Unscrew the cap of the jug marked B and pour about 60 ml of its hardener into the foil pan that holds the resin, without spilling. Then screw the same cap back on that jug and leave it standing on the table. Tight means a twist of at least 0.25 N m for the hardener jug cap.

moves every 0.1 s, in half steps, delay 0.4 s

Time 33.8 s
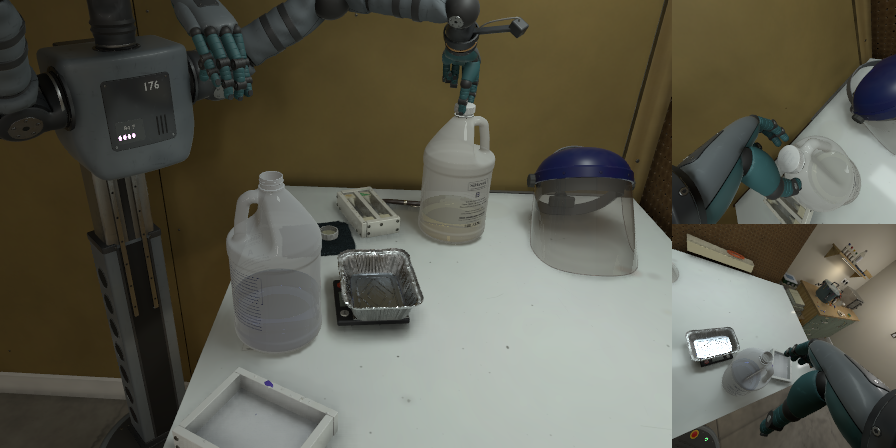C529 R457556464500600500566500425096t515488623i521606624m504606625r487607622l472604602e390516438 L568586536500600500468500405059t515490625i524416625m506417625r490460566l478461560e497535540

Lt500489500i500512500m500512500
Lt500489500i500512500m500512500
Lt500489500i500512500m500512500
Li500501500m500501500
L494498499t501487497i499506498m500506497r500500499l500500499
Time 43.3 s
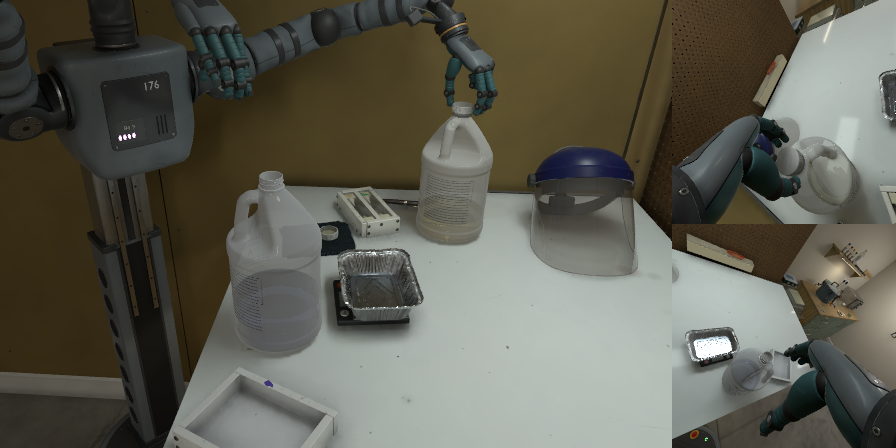C529 R457556463500600500566500425096t515488623i521606624m504606625r487607622l472604602e390516438 L568586536499600501435499576054t515488624i524419625m506419625r490460566l479461560e492554572

Lt500495500i500504500m500505500
Lt500490500i500510500m500510500
Lt500488500i500512500m500512500
Lt500499500i500505500m500505500
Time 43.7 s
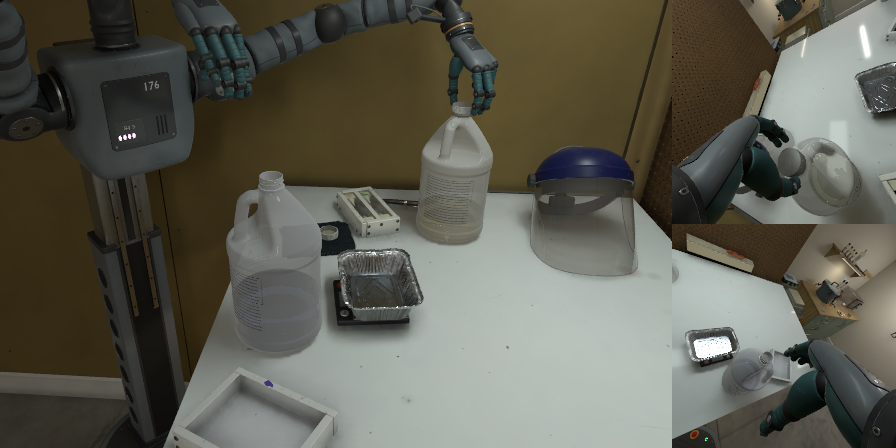C529 R457556464500600500566500425096t515488623i521606624m504606625r487607622l472604602e390516438 L568586536500600500448500586054t515488624i524419625m506419625r490460566l479461560e495551567

Lt501489498i500502499m500502498r500500498l500500499
Lt503474493i499507498m500507496r500500497l500500497
Lt504459486i498515495m499515493l501500497
Lt504463487i498516495r500500497
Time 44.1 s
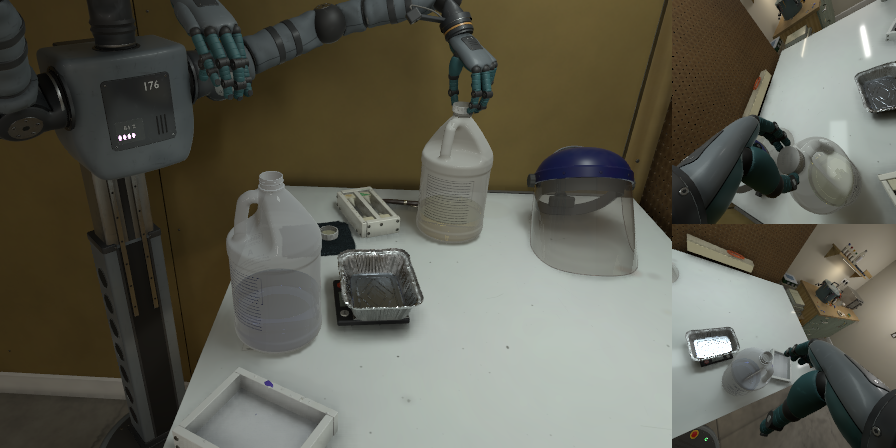C529 R457556464500600500566500425096t515488623i521606624m504606625r487607622l472604602e390516438 L568586536500600500448500585038t515482624i524428625m506429626r490460566l479461560e495551567

L494502499t504462486i498521494m499520493r500500497l501499497
L494514501i498522494
L494522501502490500500t505462485r500500497
L494522501502466502500t505460485i497520494m500517494r500500497l500500498e490536533
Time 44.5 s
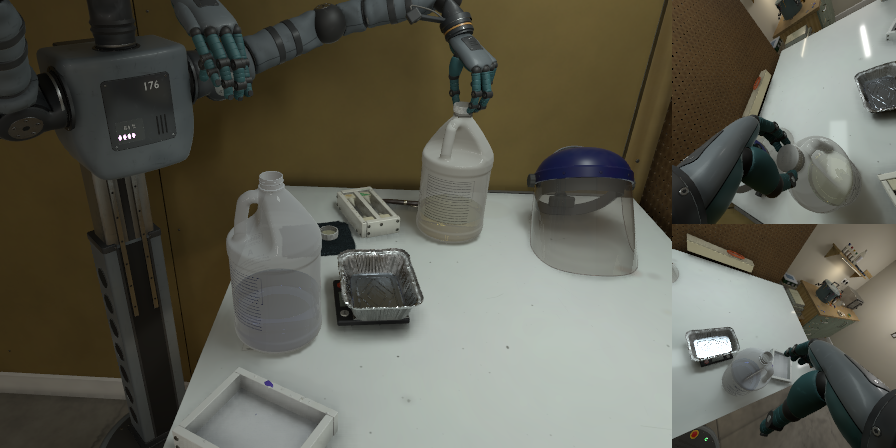C529 R457556464500600500566500425096t515488623i521606624m504606625r487607622l472604602e390516438 L568586536500600500448500585034t515478623i524428625m506429624r490460563l479461557e495551567

L498520502502446504500e487558537
L498520500502434502500e492572529
L498520500502430502500t510459484i498518495r500499498l500499498
L500518498500430502500t508460485i498517495
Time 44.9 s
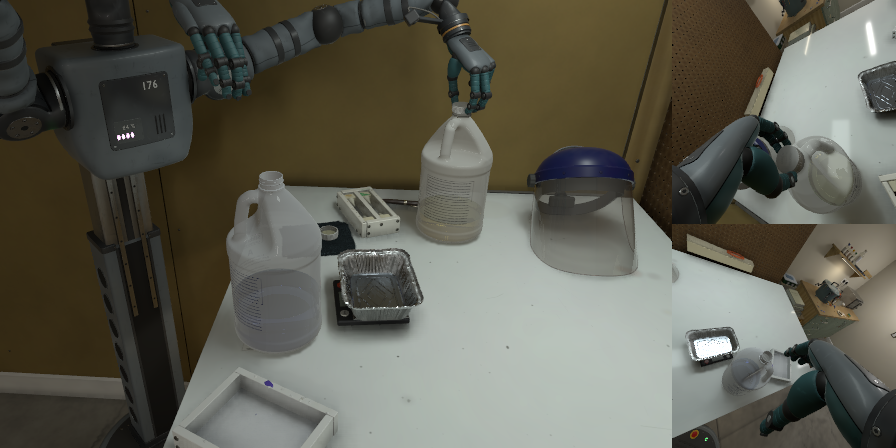C529 R457556464500600500566500425096t515488623i521606624m504606625r487607622l472604602e390516438 L568587536500600500438500579033t511479624i524431624m505431624r490460560l479460554e493554571

L500518498500428502500
L498520498500428502500m500516494r499499499l500499499
L498520498502428502500
L500520498502430502500t510461486i497516496r499498499
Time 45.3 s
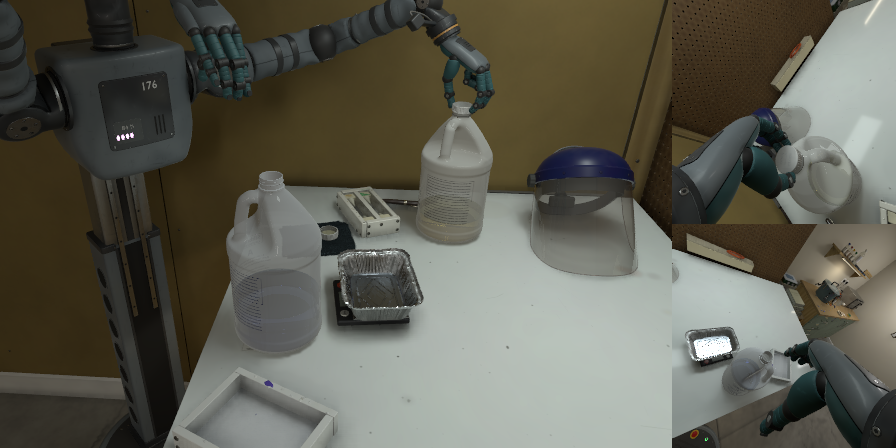C529 R457556464500600500566500425096t515488623i521606624m504606625r487607622l472604602e390516438 L568587536500600500411500545033t511479624i524431624m506431624r490460558l479460552e492564574

L500520498500430502500
L498520498500428502500
L498520498500428502500t511462487
L500520498500430502500t511463487m499516494
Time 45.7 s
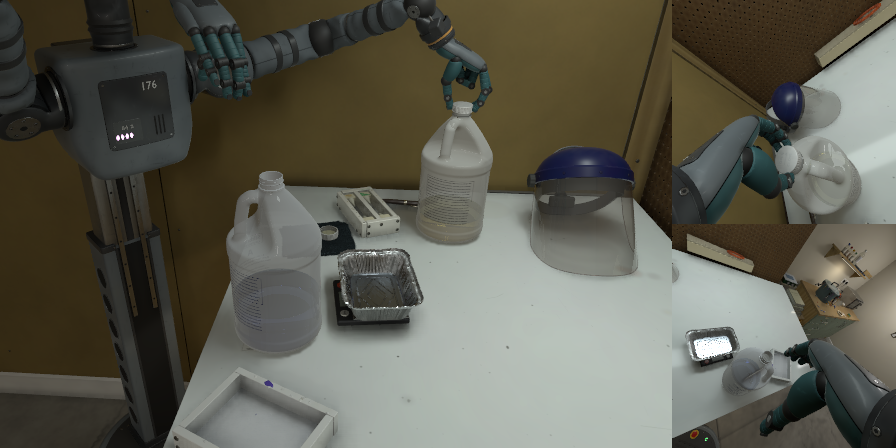C529 R457556464500600500566500425096t515488623i521606624m504606625r487607622l472604602e390516438 L568587536501600500401501487033t508479623i524431624m506431624r490458556l478459551e492557573

L500520498500430504500t510463488i498515496m499516495
L500520500500428504500
L500518500500436502500
L498506498500462500500
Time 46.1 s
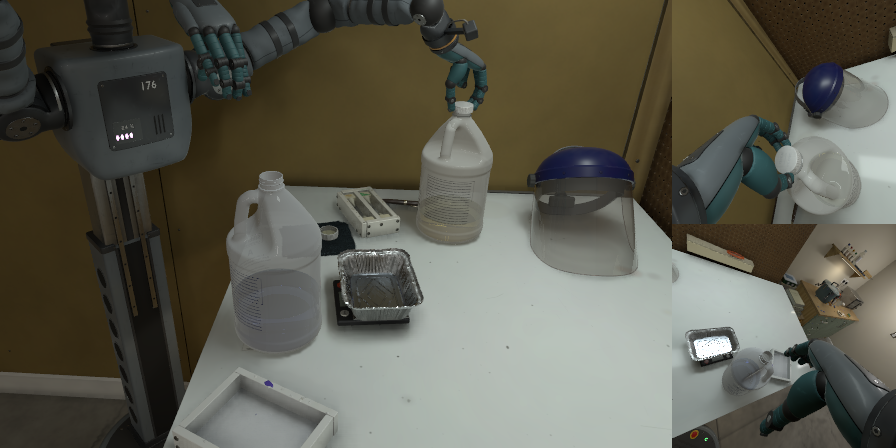C529 R457556464500600500566500425096t515488623i521606624m504606625r487607622l472604602e390516438 L568587536501600500418501443033t508479623i524431625m506430624r490457556l478458551e493546566

L498496498t507474493i499511497m501511496
L498496500t502493499i500504499m500504499
Lt499501500i499500500m500500499
Lt498501500i499499500m499499500
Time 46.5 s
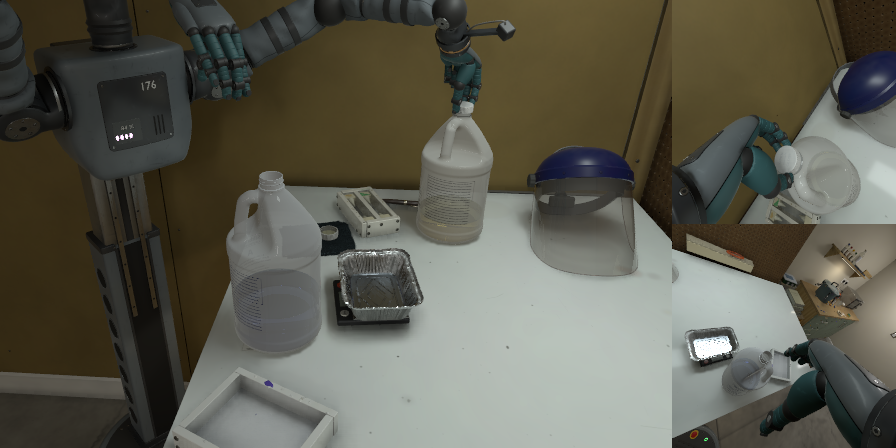C529 R457556463500600500566500425096t515488623i521606624m504606625r487607622l472604602e390516438 L568586536500600500453500412033t508478623i524431625m505430624r490457556l478458551e497540550

Lt499501500i500498500m500498500
L496498500t500501499i500497500m500498500
Lt502505499i500494500m500493500r500501502l500501501
Lt506508500i500491500m501489500r500501504l500501504
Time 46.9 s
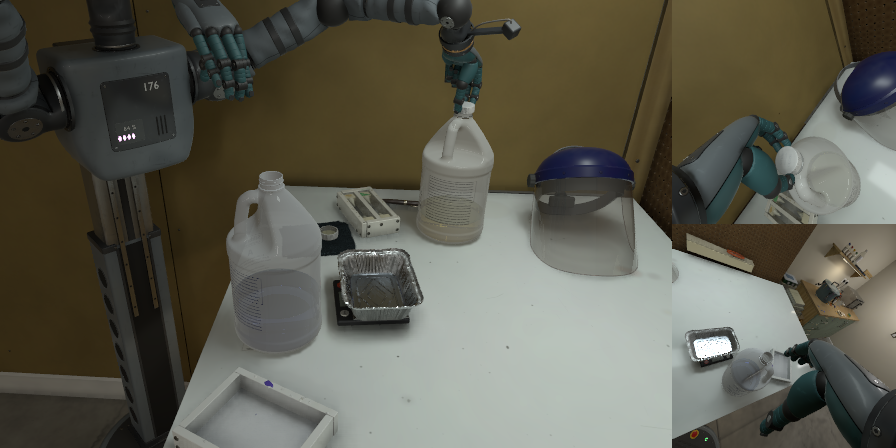C529 R458556464500600500566500425096t515488623i521606624m504606625r487607622l472604602e390516438 L568586536500600500455500411038t507482624i523430625m505429624r490457556l478458551e498539548

Lt506506501m501491501l501502506
Lt505502501m501497501r500501506
L496498502500508500500l500500502
L496498502500542500500r500501505l500500502
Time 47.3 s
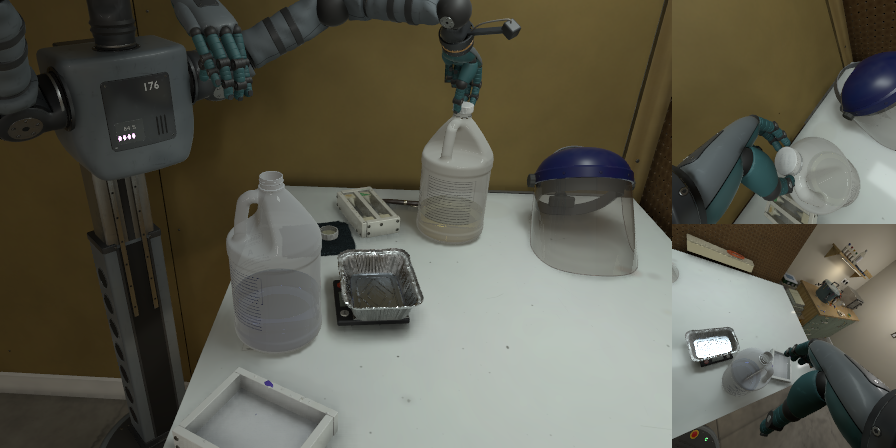C529 R458556464500600500566500425096t515488623i521606624m504606625r487607622l472604602e390516438 L568586536500600500455500411048t509486623i523423625m505422624r490458558l478459552e498539548

L496498503500576500500t501499500
L494500503500590500500
L494500501500592500500r500500501l501500502
L496500500500592500500
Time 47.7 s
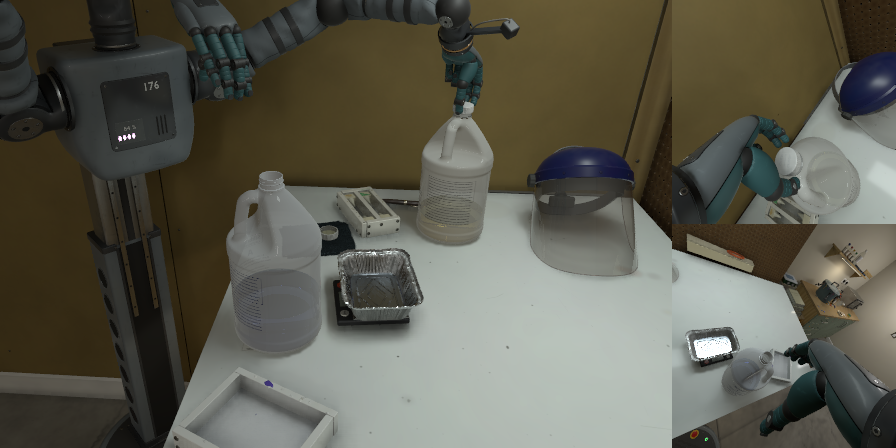C529 R457556463500600500566500425096t515488623i521606624m504606625r487607622l472604602e390516438 L568586536500600500443500418054t514488624i524419625m506419625r490459564l478460557e496540553

L496500500500592500500m500499500
L496500500500594500500
L496498500500592500500
L496498502502590500500
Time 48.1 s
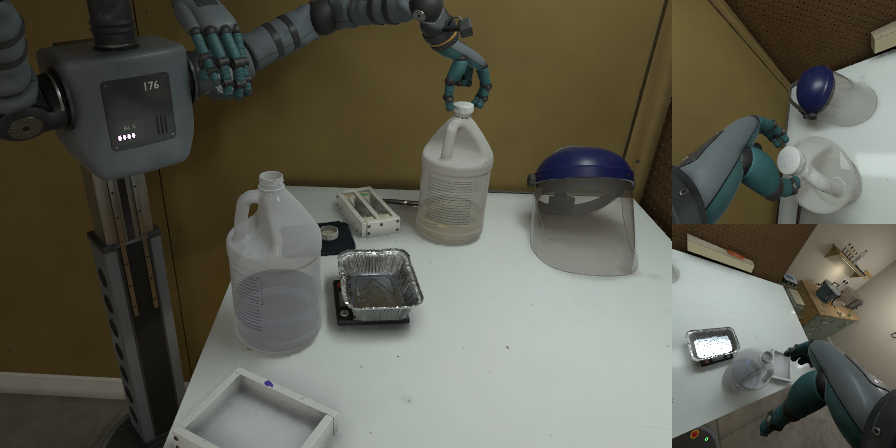C529 R457556464500600500566500425096t515488623i521606624m504606625r487607622l472604602e390516438 L568586536500600500406500466054t514488624i524419625m506419625r490460566l479461559e493548568

L494500503502588500500
L494498503500580498500
L494498501498570498500
L494498497498558498500
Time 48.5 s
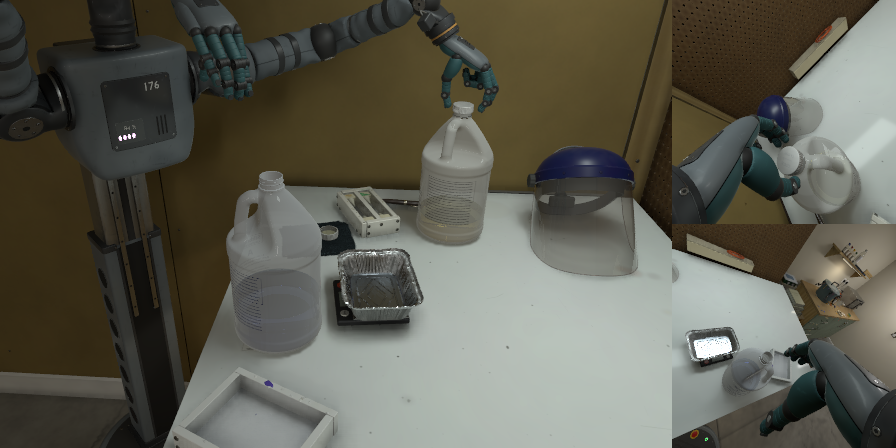C529 R458556464500600500566500425096t515488623i521606624m504606625r487607622l472604602e390516438 L568586536499600499406499535054t515488624i524419625m506418625r490460566l479461559e492563575

L497496496500534498500
hold
hold
Lt500496501i500504501m500504500
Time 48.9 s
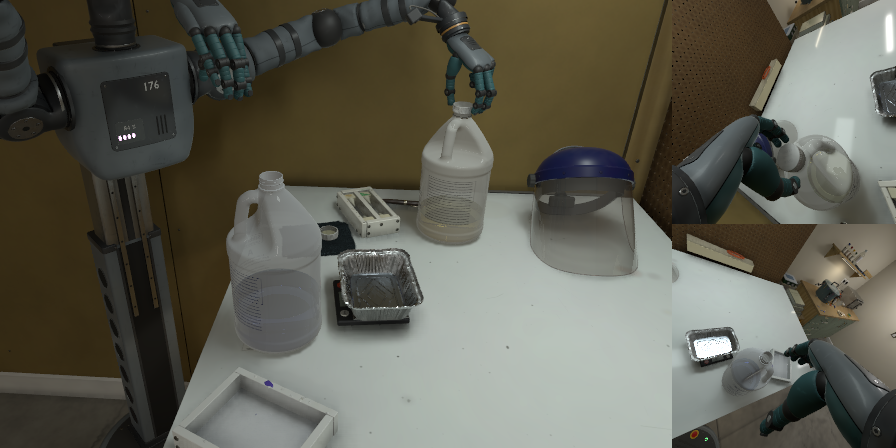C529 R457556464500600500566500425096t515488623i521606624m504606625r487607622l472604602e390516438 L568586536499600500444499583054t515488624i524419625m506418625r490460566l479461559e495553568

Lt500490501i500510501m500510500
Lt500488500i500512500m500512500
Lt500498500i500501500m500502500
Lt501487497i499505498m500505498r500500499l500500499
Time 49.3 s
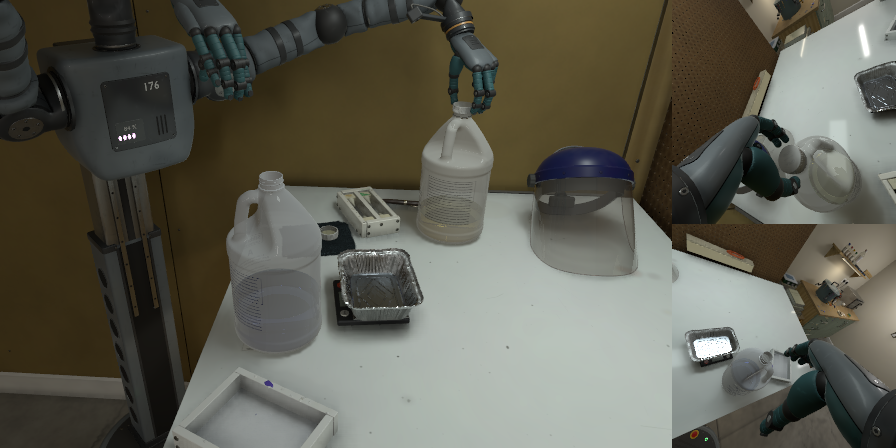C529 R457556464500600500566500425096t515488623i521606624m504606625r487607622l472604602e390516438 L568586536500600501449499586054t515488624i524419625m506418625r490460566l479461559e495551566

Lt503472492i498513497m500510496r500500497l500500497
Lt505459484i498521494m500518493
Li498521494r500500497
L494498499500492500500t504460484i498524493m499517494r500500497l501499498
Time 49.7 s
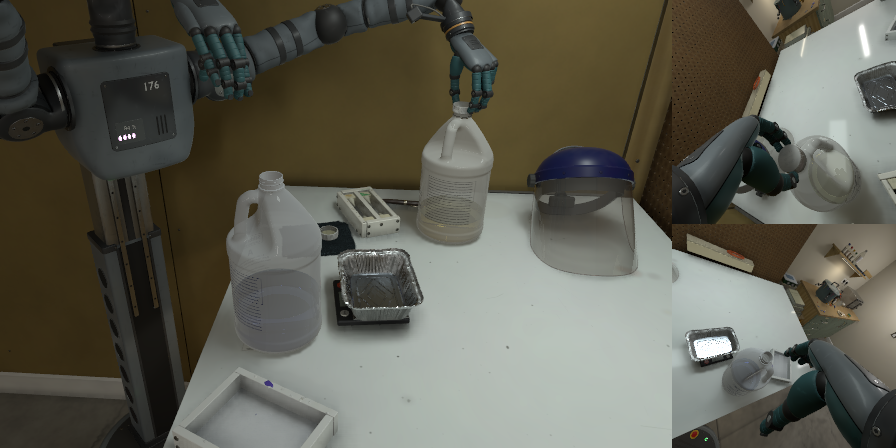C529 R457556464500600500566500425096t515488623i521606624m504606625r487607622l472604602e390516438 L568586536500600501448499586039t515481625i524427625m506427625r490460566l479461559e495552566

L492500501500466500500l501499498
L492500501500444500500t505462485i497523494r500500497l501499498
L494500501500430500500t507465487i497520495m500515495r500500497l500500498e488550533
L494500499500420500500t509470490i497516496m500512496l500500498
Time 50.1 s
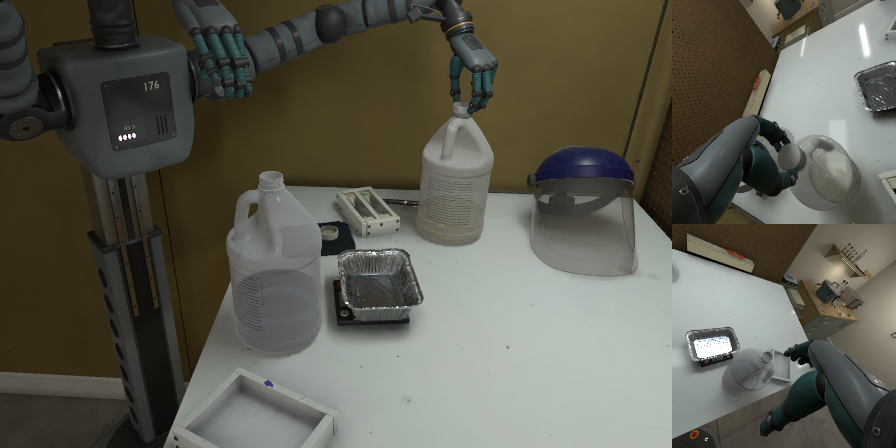C529 R458556464500600500566500425096t515488623i521606624m504606625r487607622l472604602e390516438 L568586536499600501446499584033t514477624i524428625m506430624r490460562l479460556e495552567

L496502500500414500500t508475493i497514497m501510497r500499497l500500498
L496502500500408500500t508477494i497512497m500508498l500499498
L496502502502406500500t506478494
L498504504502406500500t504479495m500507498r500499499l500499499
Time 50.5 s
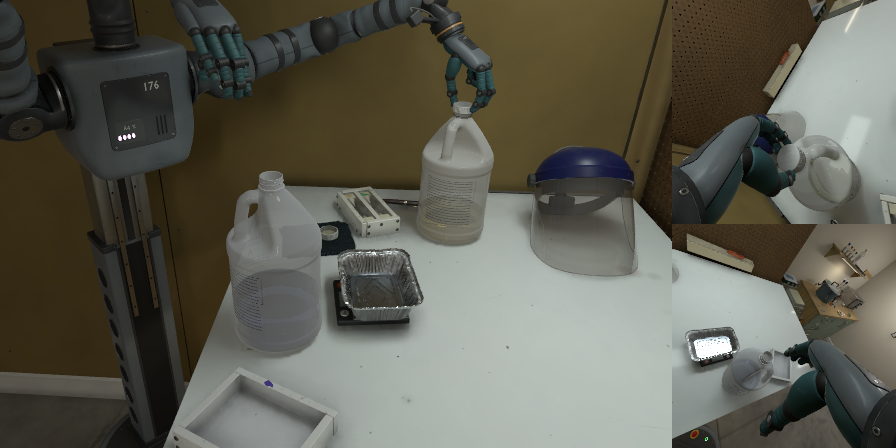C529 R457556464500600500566500425096t515488623i521606624m504606625r487607622l472604602e390516438 L568586536499600500416499554033t511477624i525429625m505430624r490460559l479459554e492559574

L498504504500406500500t503477494
L498504504500406500500t503473492i499515496m500509497r500499499
L498504504500406500500t503469490i498517495m500510496r500499499
L496504502500406502500t504467489i498518495m499511496
